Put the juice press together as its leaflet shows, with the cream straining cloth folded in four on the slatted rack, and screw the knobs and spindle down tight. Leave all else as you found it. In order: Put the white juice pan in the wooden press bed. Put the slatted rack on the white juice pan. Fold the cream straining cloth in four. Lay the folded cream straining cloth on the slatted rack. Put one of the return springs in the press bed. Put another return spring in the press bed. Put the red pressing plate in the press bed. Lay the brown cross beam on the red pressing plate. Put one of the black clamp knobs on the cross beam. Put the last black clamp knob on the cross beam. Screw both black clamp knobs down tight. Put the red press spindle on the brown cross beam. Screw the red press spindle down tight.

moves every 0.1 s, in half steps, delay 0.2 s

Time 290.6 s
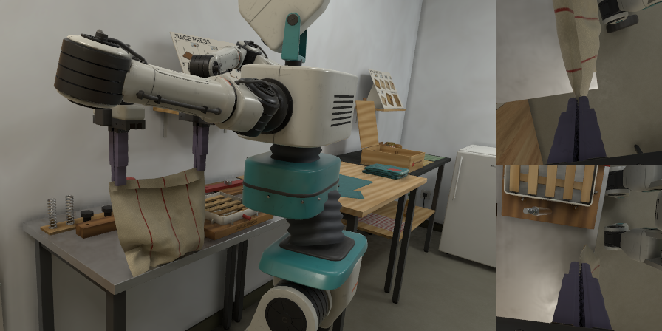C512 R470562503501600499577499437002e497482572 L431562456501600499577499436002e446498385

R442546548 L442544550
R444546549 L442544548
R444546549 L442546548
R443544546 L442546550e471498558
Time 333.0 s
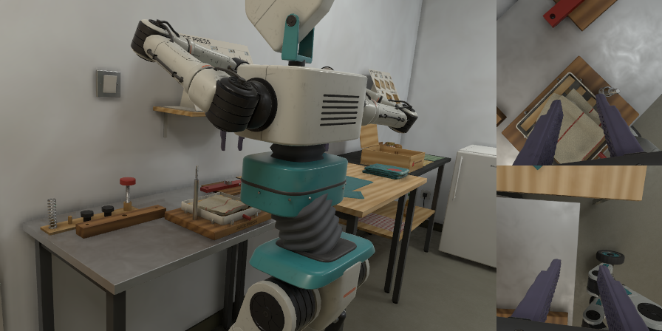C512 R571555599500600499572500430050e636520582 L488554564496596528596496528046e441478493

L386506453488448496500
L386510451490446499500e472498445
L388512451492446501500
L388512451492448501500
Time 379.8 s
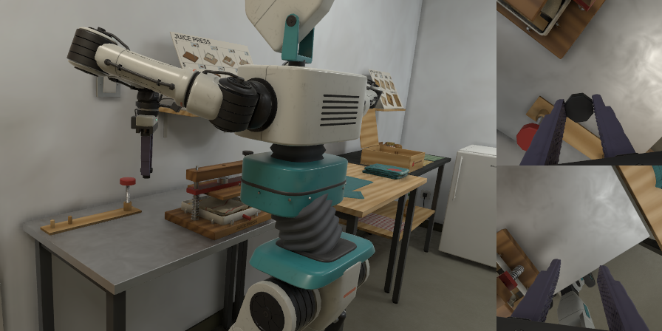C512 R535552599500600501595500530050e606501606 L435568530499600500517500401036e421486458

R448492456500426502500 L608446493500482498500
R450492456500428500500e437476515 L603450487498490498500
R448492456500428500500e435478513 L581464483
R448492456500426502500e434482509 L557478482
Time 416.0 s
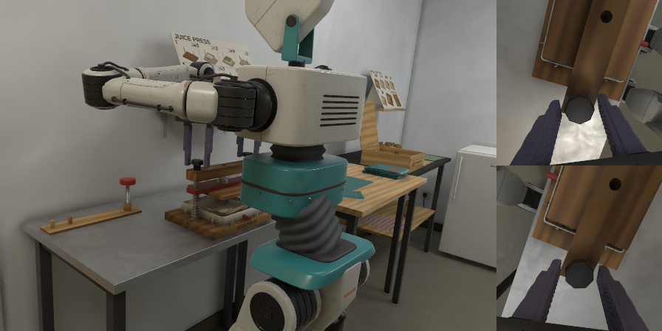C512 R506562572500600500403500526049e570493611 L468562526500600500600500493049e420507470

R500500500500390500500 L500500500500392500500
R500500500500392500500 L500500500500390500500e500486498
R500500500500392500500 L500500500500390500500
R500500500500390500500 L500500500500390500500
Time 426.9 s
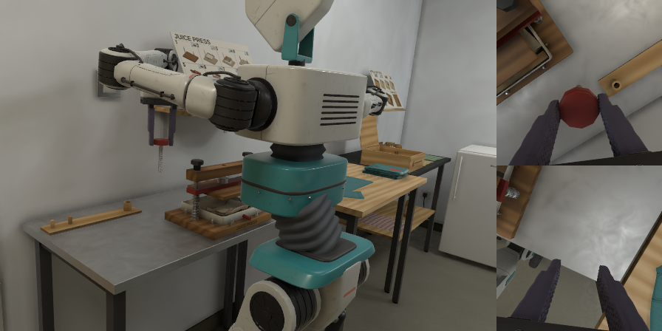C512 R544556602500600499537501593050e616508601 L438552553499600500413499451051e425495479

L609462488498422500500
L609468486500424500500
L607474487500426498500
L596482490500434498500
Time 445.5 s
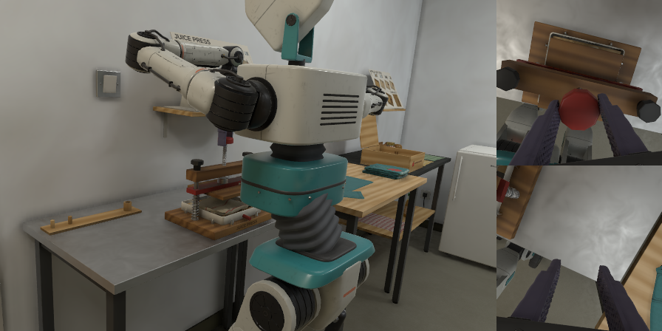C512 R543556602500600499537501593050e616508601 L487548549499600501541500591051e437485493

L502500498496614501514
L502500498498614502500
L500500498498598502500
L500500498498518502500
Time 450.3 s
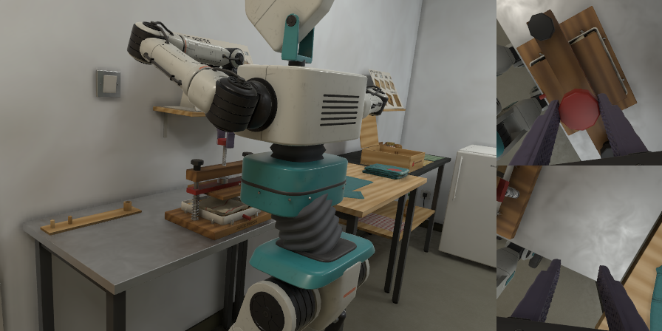C512 R544556602500600499537501593050e616508601 L487550549499600500468500595051e438482492

L502502500496614497500
L502502498496614499500e497520508
L502502498498612500500
L502502498498612500500
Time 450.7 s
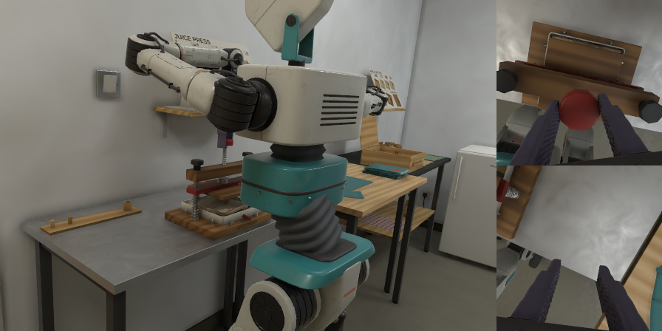C512 R543555602499600499537501593050e616508601 L487550549500600501552500586051e436488493

L502502498496612501514
L502502498498612502500
L502500498498606500500
L500500500498566502500
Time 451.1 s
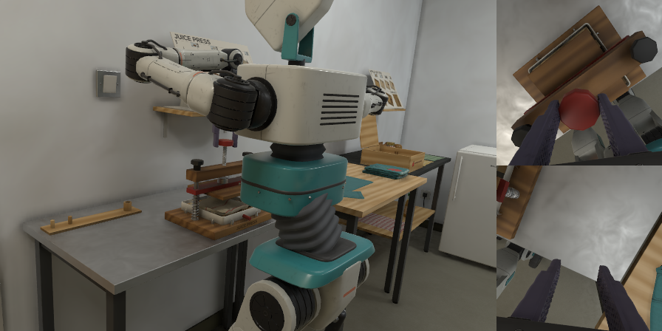C512 R543556602500600499537501593050e616508601 L487550549500600500599500516056e436493495

hold
hold
L500500498500500500500
hold
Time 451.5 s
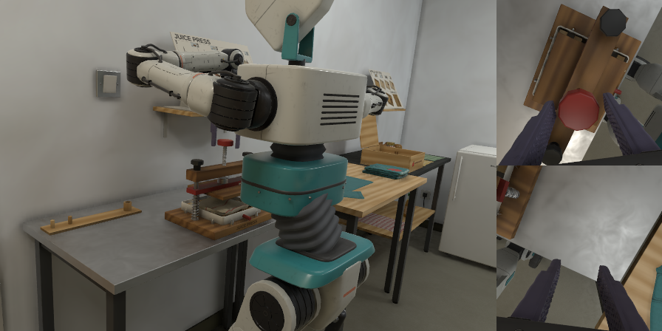C512 R544556602500600499537501593050e616508601 L487550549499600500599501487065e436494496

L500500500
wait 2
L500500500500454500500e501486496
L500500500500406500500
L500500500502392500500
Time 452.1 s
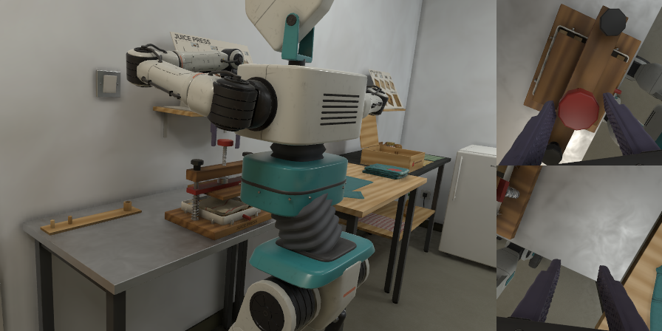C512 R544556602500600499537501593050e616508601 L487550549499600499600501492065e436493495

L500500500500392500500
L500500500500392500500
L500500500502392500500
L500500500502392500500e505474493
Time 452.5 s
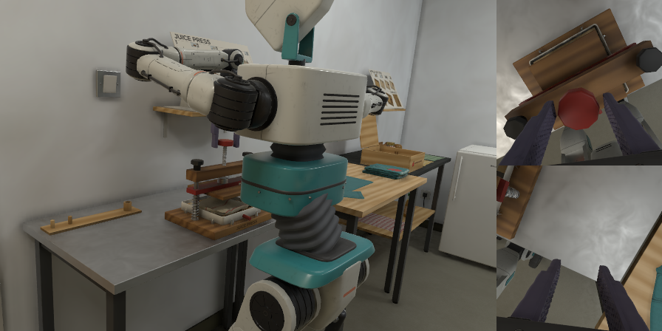C512 R544556602500600499537501593050e616508601 L487550549500600499580501560065e436490494

L500498500500396500500
L500500500500422500500
L500500500500450500500
L500500500500462500500
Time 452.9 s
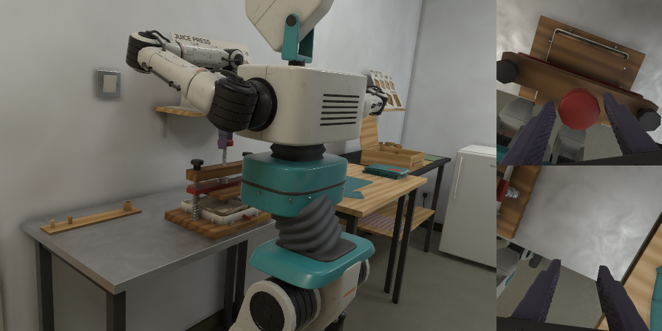C512 R544556602500600499537501593050e616508601 L487550549499600499511501599065e437485493

L500500500500466500500
L500500500500466500500
L500500500500460500500
L500500500502434500500
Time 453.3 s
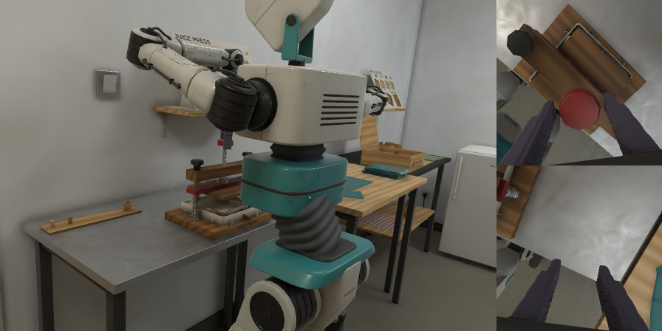C512 R544556602500600499537501593050e616508601 L487550549499600499477501597065e438483493

L500500500502406500500e507472491
L500500500500394500500
L500498502500392500500
L500500502502392502500
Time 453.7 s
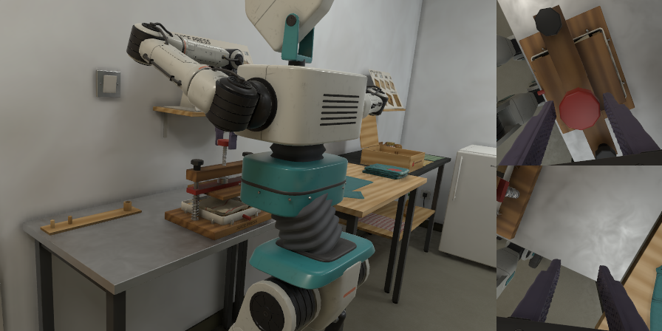C512 R544556602500600499537501593050e616508601 L487550549499600499432500573065e439480492

L500500500502392502500
L500500498502392500500e516466490
L500500498500392500500
L500500500500392500500
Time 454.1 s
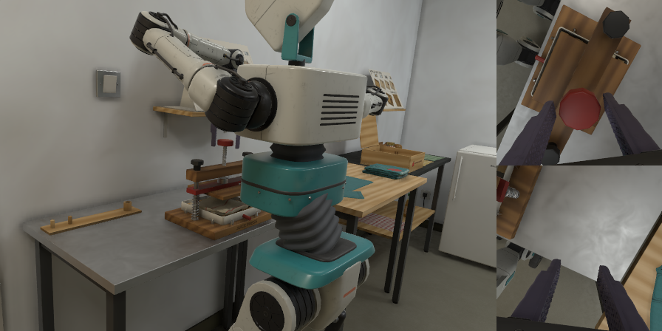C512 R544556602500600499537501593050e616508601 L487550549499600500400499499065e442474490

L500500502502392500500
L500498500502392500500
L500498498500392500460e530464490
L500500500500392500460
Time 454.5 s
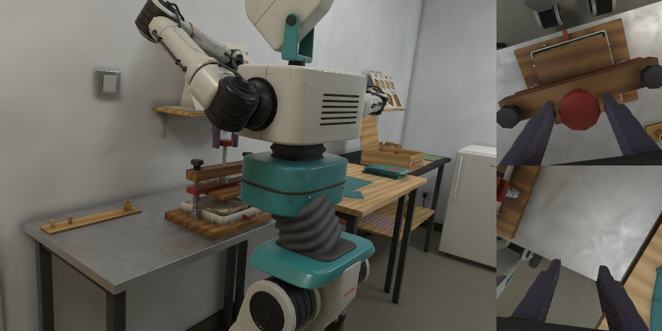C512 R544556602500600499537501593050e616508601 L487550549499600500442499418065e447465488

L500500502500408500460
L500500500500484500500
L500502500500566500460
L500502500500602500490
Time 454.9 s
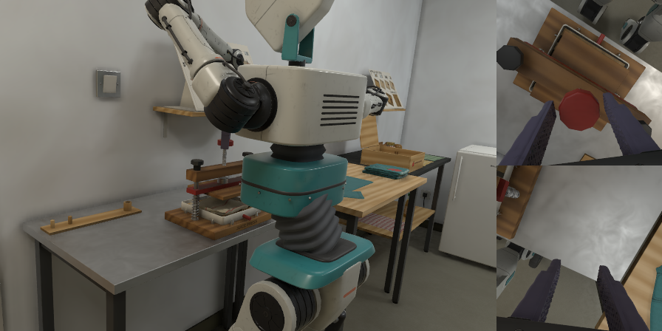C512 R544556602500600499537501593050e616508601 L487550549500600499508499400051e452460487

L500502500500608500490
L500502500498608500490
L500502500498608500500
L500502500498608500500
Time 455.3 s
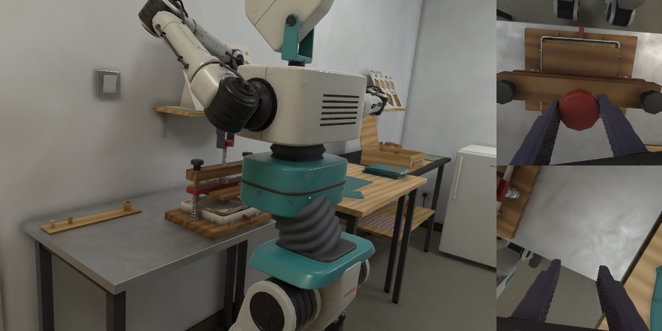C512 R544556602499600499537501593050e616508601 L487550549499600500446499416051e447465488

L500502500498606500500e485528508
L500502500498606500500
L502502500498608500500
L502502500498608500500
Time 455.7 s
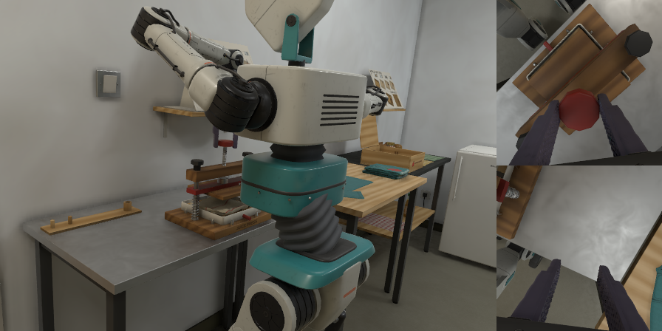C512 R544556602499600499537501593050e616508601 L487551549499600500401499483051e442472490

L502502500498606498500
L502502500498606498500e489524505
L502502500498608498500
L502502500498608498500
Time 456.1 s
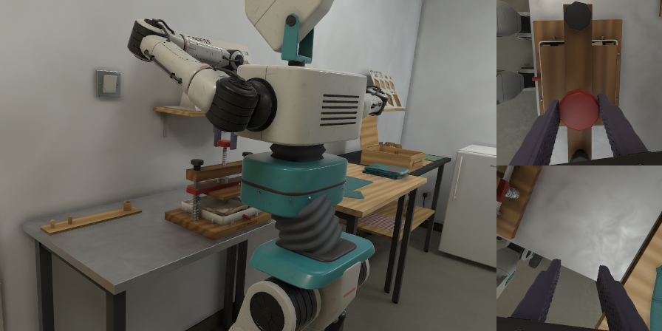C512 R544556602499600499537501593050e616508601 L487551549499600500421499561051e439479492

L502502500496606497500
L502502500496606499500
L502502498496608499500
L502502498496608499500e499518508
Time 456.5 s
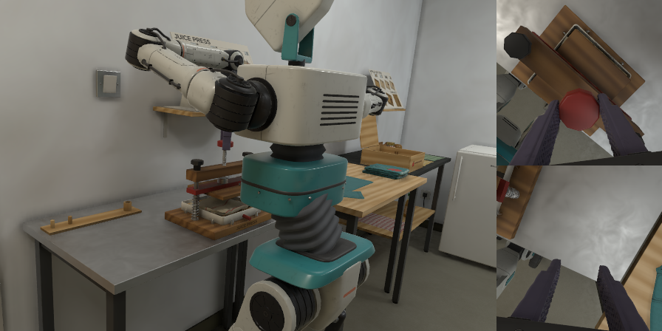C512 R543556602500600499537501593050e616508601 L486551549499600501492499600051e437485493

L502502498496608499500
L502502498496606501500
L502502498496606501500
L502502498496608501500
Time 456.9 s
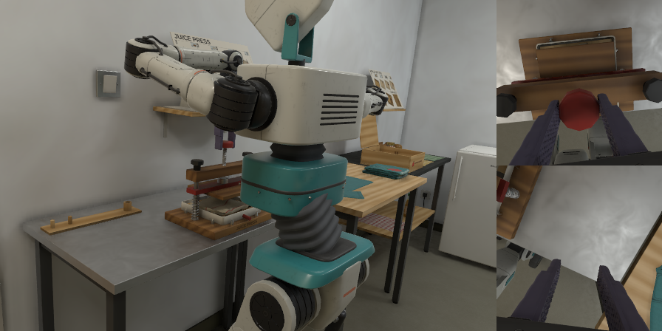C512 R543555602499600499537501593050e616508601 L487551549500600501568499573051e436490494

L502502498498608502514
L500502498498608502500
L500502498498598502500
L500500498500544502500
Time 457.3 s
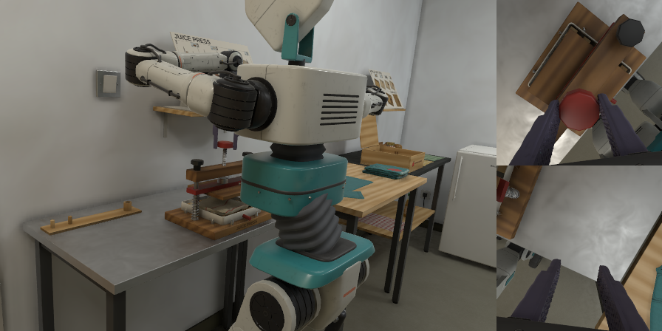C512 R544556602500600499537501593050e616508601 L487552549500600500600500500051e435495495

L500500498500490502500e500492498
L500500500500466500500
L500500502500462500500
L500500500500462500500
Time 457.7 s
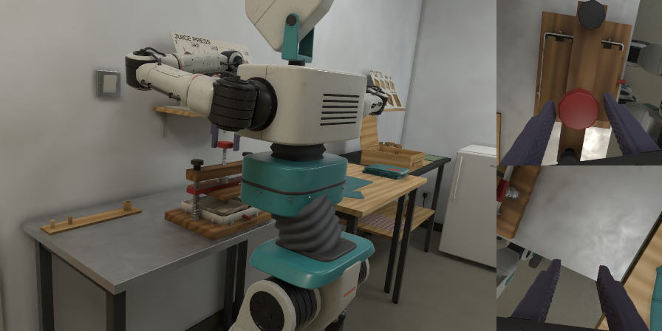C512 R544556602500600499537501593050e616508601 L487552549499600500593501464065e435496496

L500500500500458500500
L500500500500430500500
L500500500500402500500
L500500500500390500500e503476494
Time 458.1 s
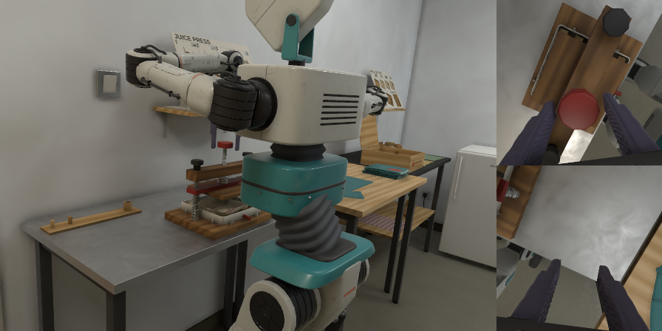C512 R544556602500600499537501593050e616508601 L487552549499600500600501501065e436494495

L500500500500388502500
L500500500500388500500
L500500500502388500500
L500500500502388500500
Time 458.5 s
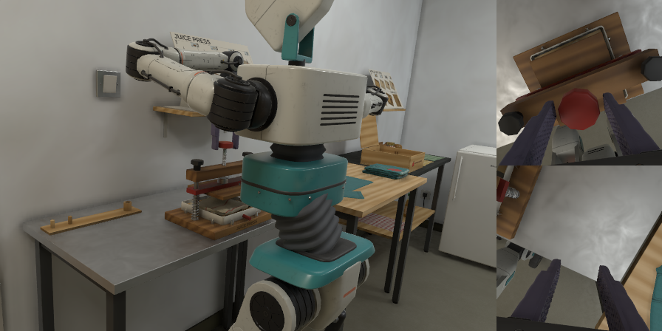C512 R544556602500600499537501593050e616508601 L487552549499600499573501568065e436490494

L500500500502388500500
L500500500500386500500e507472493
L500500500500392500500
L500498500500420500500
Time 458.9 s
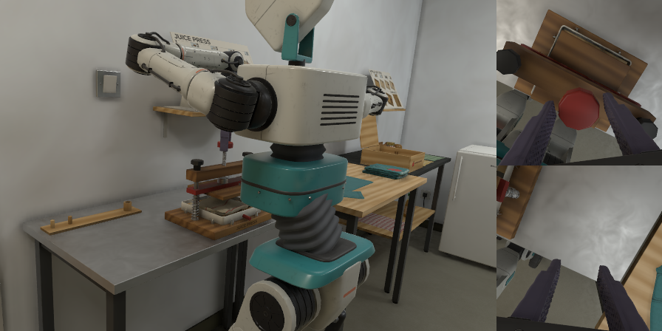C512 R544556602500600499537501593050e616508601 L487552549499600500496500600065e437486493

L500498500500448500500
L500500500502460500500
L500500500502464500500
L500500500500464500500
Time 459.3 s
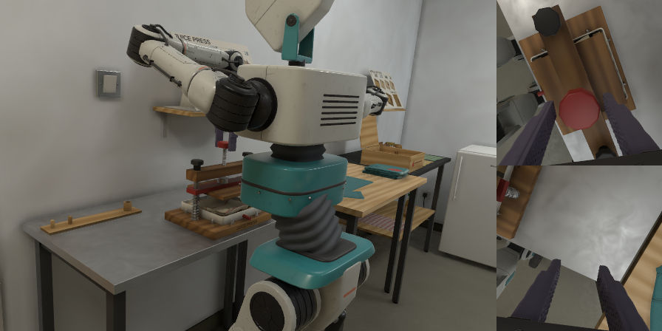C512 R544556602500600499537501593050e616508601 L487552549499600499437500578065e438481492

L500500500500464500500
L500500500500464500500
L500500500500464500500
L500500500500464500500
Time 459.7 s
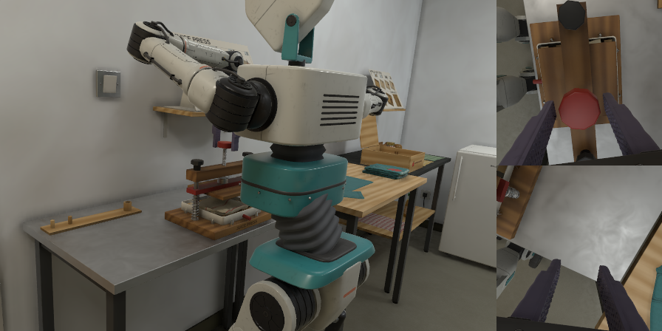C512 R544556602499600499537501593050e616508601 L487552549499600500416500554065e439479492

L500500500500464500500
L500500500500462500500
L500500500500458500500e508482497
L500500500500432502500
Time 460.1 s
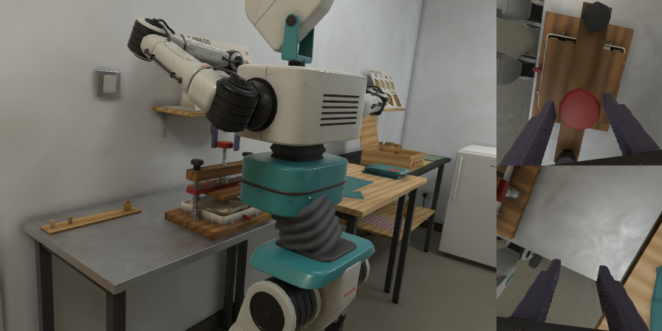C512 R544556602500600499537501593050e616508601 L487552549500600499405500531065e440478491

L500500500502402502500
L502500500502390500500
L500500500500394500500
L498500500500420500500
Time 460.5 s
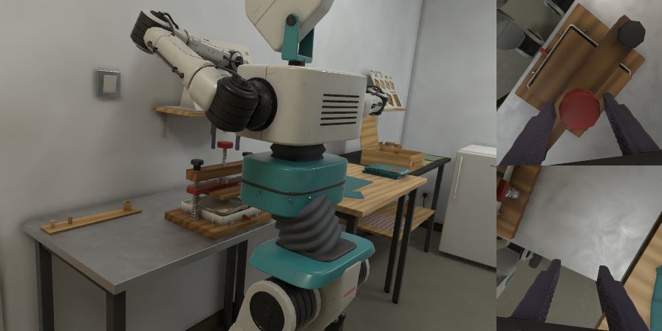C512 R544556602499600499537501593050e616508601 L487552549499600500405499468065e443471490

L500500500502448500500
L500500500500460500500
L500498500500464500500
L500500500500464500500
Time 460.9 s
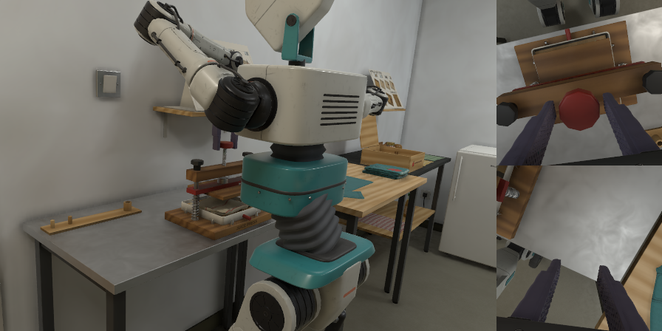C512 R544556602500600499537501593050e616508601 L487552549500600500437500423065e445468489

L500500500500458500500
L500500500500432500500e523472495
L500500500500404502460
L500500500502390502460
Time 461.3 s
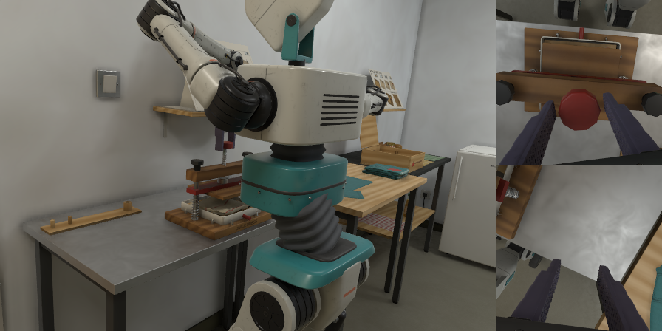C512 R544556602500600499537501593050e616508601 L487552549500600499460499408065e446466489

L500500500502396500460
L500500500500436500500
L500500500500478500460
L500500500500498500490
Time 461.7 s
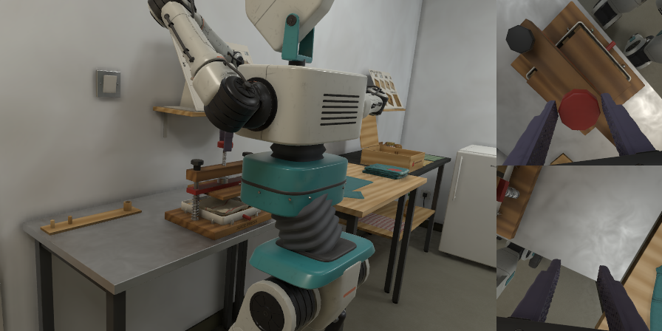C512 R544556602500600499537501593050e616508601 L487552549499600500541500409051e454457487

L500500500500500500490
L500500500500500500490
hold
hold
hold
